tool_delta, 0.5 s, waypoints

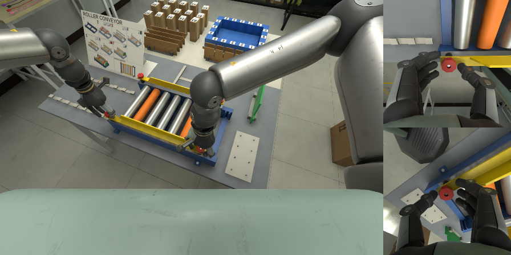R 35 544 221, 0 100 0, -65 0 76, 39, tips 0 -29 145, 23 25 146, 0 28 147, -23 25 146. L -375 545 386, -1 100 -1, 89 0 -46, 40, tips 0 31 145, 23 -24 146, 0 -27 147, -23 -24 146. Base. Head 0 60. Camera 677, 0 87 50, 100 0 0

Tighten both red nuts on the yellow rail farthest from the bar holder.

R500499500500500429499t500500500i500503500m500500500r500502500 L500500499500500428499t500499500i500497501m500499500r500497501 B500500500 E503500
